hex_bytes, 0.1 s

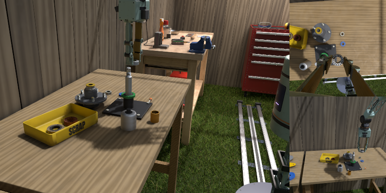R -42 256 1128, -1 100 1, 49 -1 87, 49. Base. Camera 460, 1 36 93, 100 -3 0

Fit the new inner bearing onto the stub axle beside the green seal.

79F70A75E800800800C6F800800800
